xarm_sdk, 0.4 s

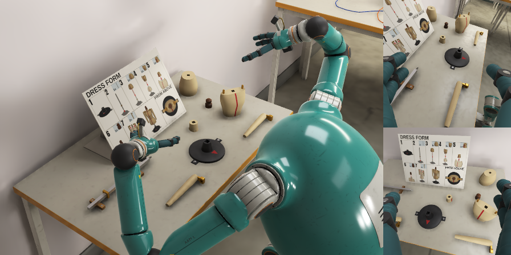R 374 -279 1124, 85 19 -49, 21 -98 -2, 126, tips 0 -75 146, 12 74 147, -12 74 147. L 461 158 983, 24 -88 -40, -95 -30 10, 109, tips 0 64 146, 12 -62 147, -12 -62 147. Base. Camera -293 1075 1915, 45 -66 -60, -83 -56 0
right.set_servo_cartesian([373.7, -279.3, 1123.6, -177.8, -60.3, 10.1])
right.set_gripper_position(850)
right.move_thumb(0.0, -74.9, 145.6)
right.move_index(11.5, 73.6, 146.8)
right.move_middle(-11.5, 73.6, 146.8)
left.set_servo_cartesian([461.4, 158.4, 983.0, 165.5, -65.3, -59.1])
left.set_gripper_position(732)
left.move_thumb(0.0, 63.6, 145.8)
left.move_index(11.5, -62.2, 146.9)
left.move_middle(-11.5, -62.2, 146.9)
base.move(0.0, 0.0, 0.0)

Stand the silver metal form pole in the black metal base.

right.set_servo_cartesian([373.7, -279.4, 1123.6, -177.8, -60.3, 10.1])
left.set_servo_cartesian([485.2, 160.3, 967.3, 175.7, -49.9, -70.3])
left.set_gripper_position(557)
left.move_thumb(0.0, 53.4, 146.0)
left.move_index(11.5, -44.6, 147.0)
left.move_middle(-11.5, -44.6, 147.0)
